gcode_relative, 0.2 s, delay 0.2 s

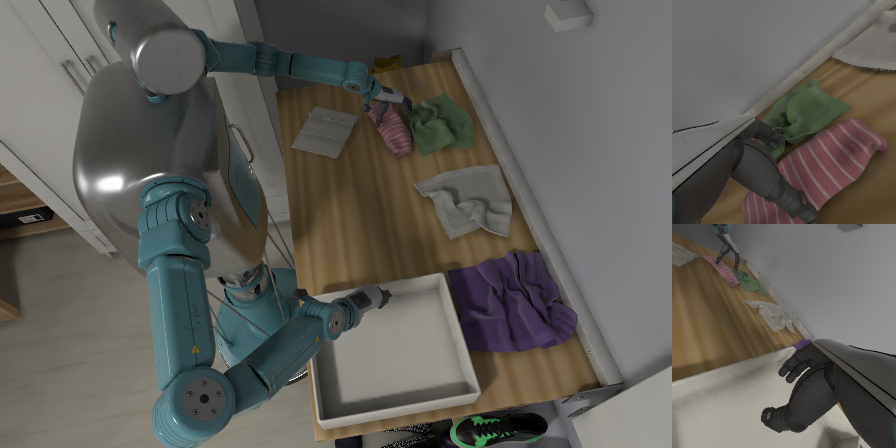R 340 -318 936, 1 10 -99, 91 42 5, 50, tips 15 14 124, 21 79 125, 4 80 125. L 574 349 831, 3 -3 -100, -99 -12 -2, 93, tips 15 7 124, 21 -101 126, 4 -101 126. Base. Camera 305 -713 1915, 1 55 -84, 98 -18 -11

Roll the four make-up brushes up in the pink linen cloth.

T1 G91 G1 X0.0 Y0.0 Z0.0 A0.0 B0.0 C0.0 S50.7
T2 G91 G1 X0.1 Y0.0 Z-7.6 A0.0 B0.0 C0.0 S92.9
